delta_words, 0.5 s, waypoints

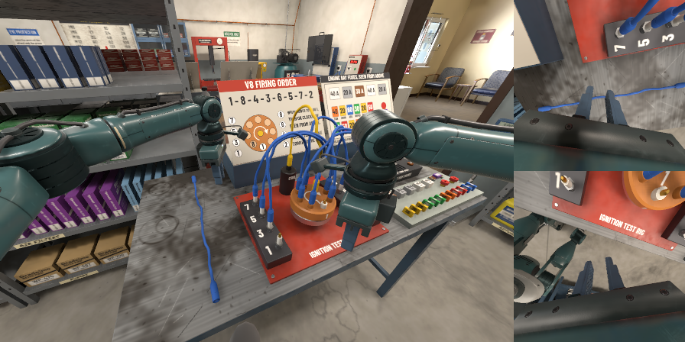R 182 304 221, 7 100 -5, 59 0 81, 23. L -116 327 455, 5 100 -1, -3 -1 -100, 23. Base. Camera 1342, 0 55 83, 100 0 0

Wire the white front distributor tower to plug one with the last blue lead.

R left 112 down 4 near 37 tipnear 10 cw 10 tipright 10 L left 90 down 43 away 67 tipaway 7 cw 27 tipleft 22 B500500500
